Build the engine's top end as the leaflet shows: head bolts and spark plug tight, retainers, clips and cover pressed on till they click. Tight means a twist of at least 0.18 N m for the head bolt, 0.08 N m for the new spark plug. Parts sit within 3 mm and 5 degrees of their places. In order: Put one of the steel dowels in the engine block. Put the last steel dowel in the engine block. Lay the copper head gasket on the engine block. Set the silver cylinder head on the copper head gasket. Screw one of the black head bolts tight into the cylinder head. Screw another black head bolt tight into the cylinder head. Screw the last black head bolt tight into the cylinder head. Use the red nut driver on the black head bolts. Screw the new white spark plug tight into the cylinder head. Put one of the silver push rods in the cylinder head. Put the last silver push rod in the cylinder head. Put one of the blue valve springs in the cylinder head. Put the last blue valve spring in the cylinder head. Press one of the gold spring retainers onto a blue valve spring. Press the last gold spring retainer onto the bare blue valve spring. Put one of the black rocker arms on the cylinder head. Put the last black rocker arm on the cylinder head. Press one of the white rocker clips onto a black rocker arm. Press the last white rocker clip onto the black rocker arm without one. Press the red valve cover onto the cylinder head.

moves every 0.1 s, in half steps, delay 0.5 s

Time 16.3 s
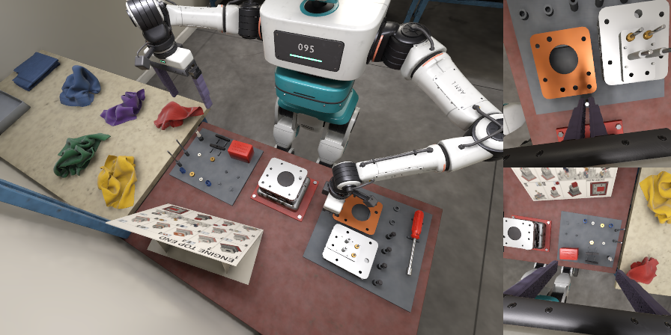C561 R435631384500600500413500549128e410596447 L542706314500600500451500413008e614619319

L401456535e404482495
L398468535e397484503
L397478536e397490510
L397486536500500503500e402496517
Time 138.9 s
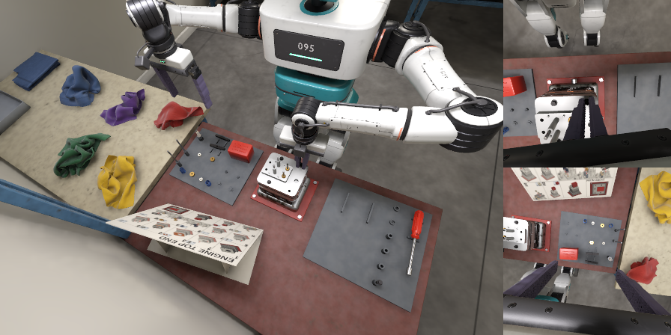C561 R435631384500600500413500549128e410595448 L519679342500600500581500441009e589601316

L504500499499620498500
L504500499499620498500e502504499
L504500499499620498500
L504500499499620498500
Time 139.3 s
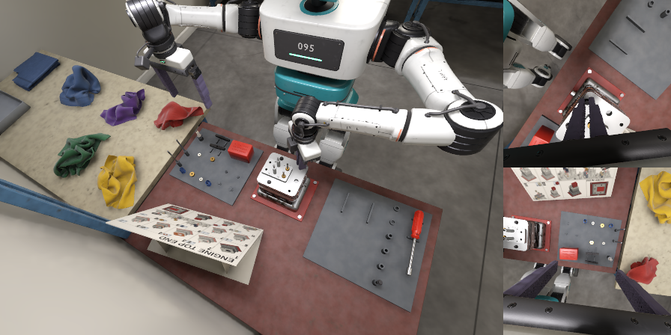C561 R435631384500600500413500549128e410595448 L519679343499600500504501400009e589603316

L504500499499620498500e502504499
L504500499499620498500
L503500498500620500500
L503500498500614500500e503500500
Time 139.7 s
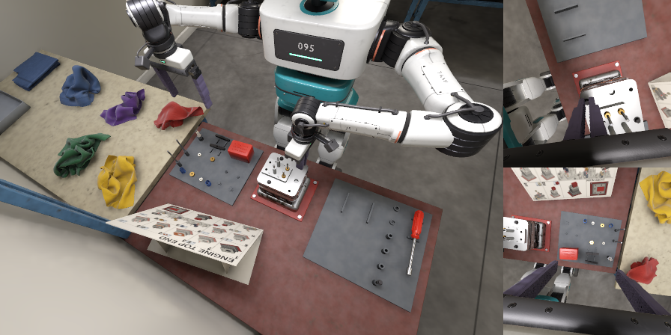C561 R435631384500600500413500549128e410595448 L519679343499600500424500435009e589605316

L503500498500586500500
L503500498499554498515
L503500498499526498506
hold
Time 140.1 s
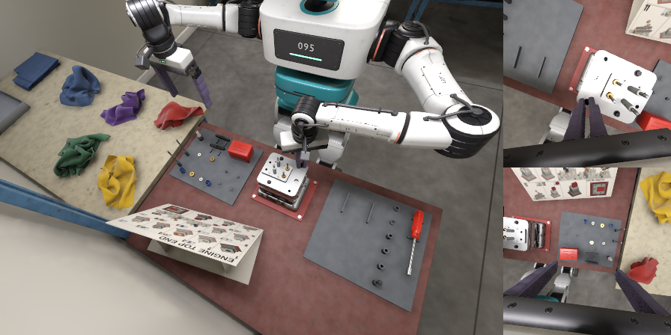C561 R435631384500600500413500549128e410595448 L519679343500600500402500518009e589606316

hold
hold
hold
L500500500500492500500
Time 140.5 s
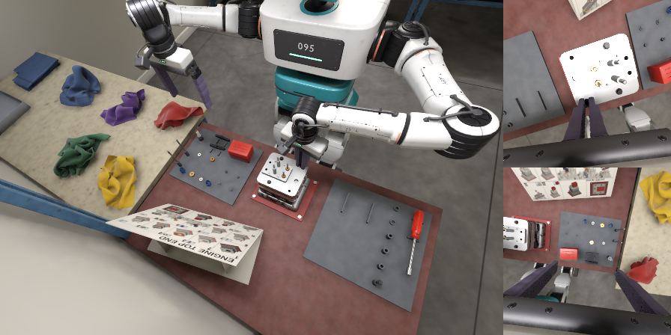C561 R435631384500600500413500549128e410595448 L519679343500600500426500567009e589606316

L500500500500452500500
L500500500500406500500
L500500500500386500500e498492501
L500500500500382500500
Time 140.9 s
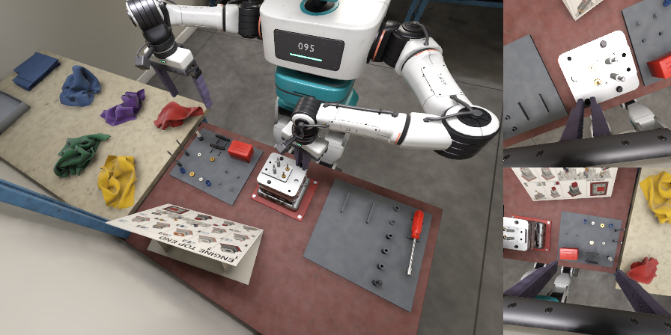C561 R435631384500600500413500549128e410595447 L520679343500600500427500568015e589606316

L500500500500382500500
L500500500500382500500
L500500500499382498500e500490500
L500500500499384498500
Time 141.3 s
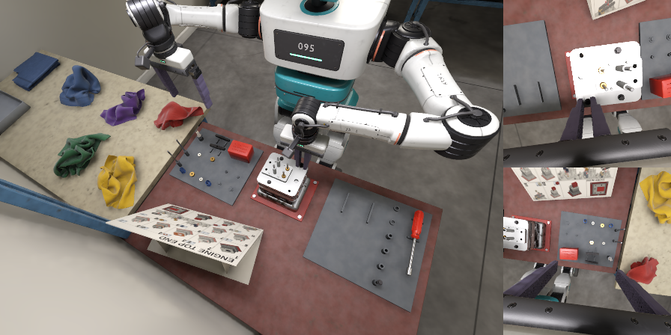C561 R435631384500600500413500549128e410595447 L519679343500600500407500537015e589606316

L500500500500384500500
L500500500500382500500e503490500
L500500500500382500500
L498500501500382500500
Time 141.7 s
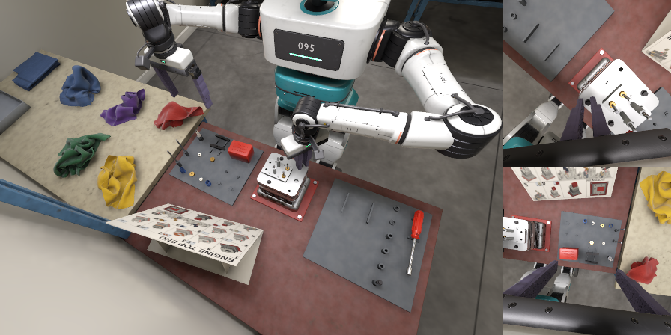C561 R435631384500600500413500549128e410595448 L520679343500600500419500441015e590605316

L500500500500382500500e497488502
L500500500500382500500
L500500500500382500500
L500500500501382502500e501494502
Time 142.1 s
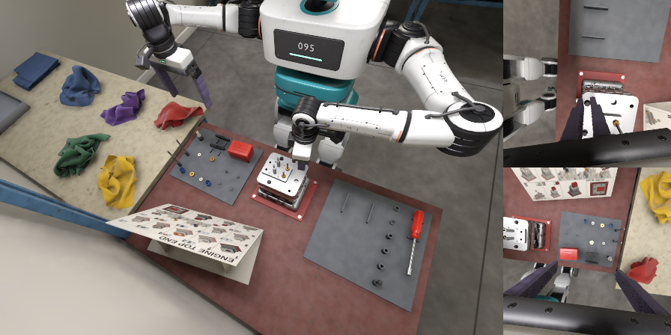C561 R435631384500600500413500549128e410595448 L520679342500600500495500400015e589603316

L500500500501382502500
L500500500500388500500
L500500500500416500500e497490502
L500500500500448500485
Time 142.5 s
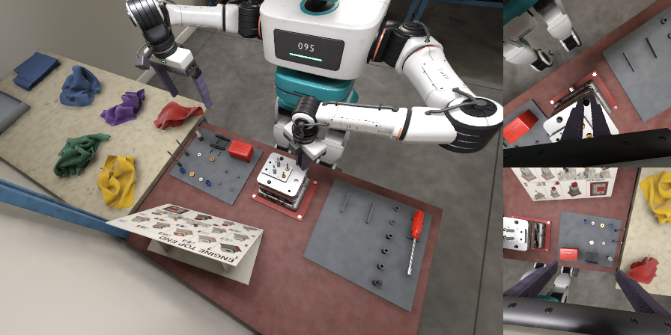C561 R435631384500600500413500549128e410595448 L519679343500600500575500434015e589601316

L500500500500476500500
hold
hold
hold
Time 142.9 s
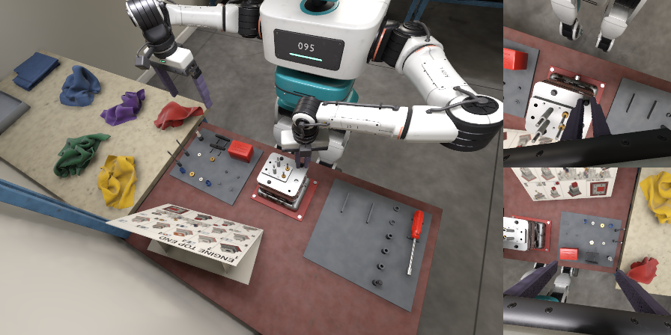C561 R435631384500600500413500549128e410595448 L519679343500600500599500513015e589599317

hold
hold
hold
L503500500502550499500
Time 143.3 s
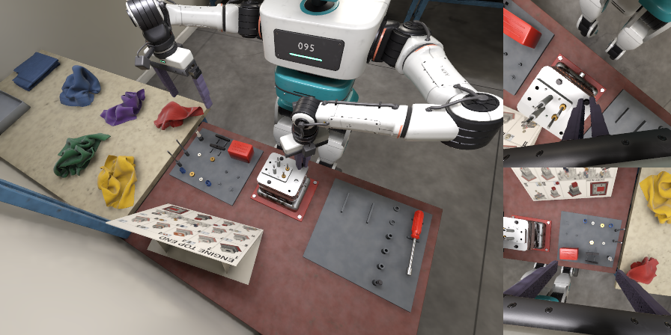C561 R435631384500600500413500549128e410595448 L519679342500600500596500529009e589599317

L503500500502600499500
L503500500500618500500e500504500
L504500502499618498500
L504500502499618498500
L504500502500620497500
L506500501502620499500e500504500
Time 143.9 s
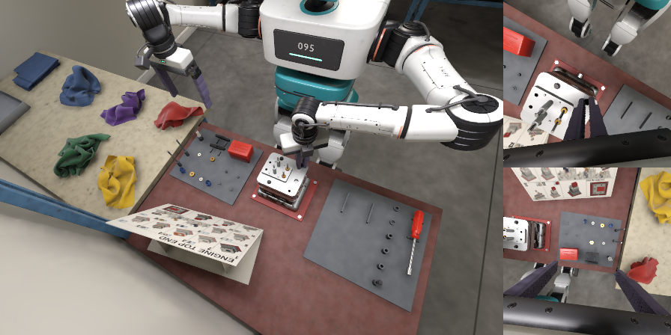C561 R435631384500600500413500549128e410595448 L519679342500600500600500493009e589600317

L506500501500620500500
L506500501499620498500
L504500499499620498500
L504500499499620498500e497508500
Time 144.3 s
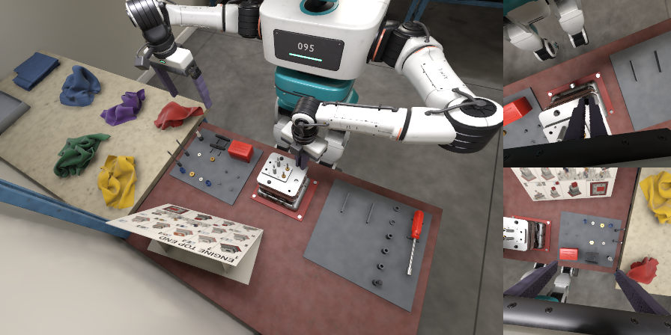C561 R435631384500600500413500549128e410595448 L519679343500600500557500418009e589602316

L504500499499620498500
L504500499499620498500e502504499
L504500499499618498500
L504500499499618498500
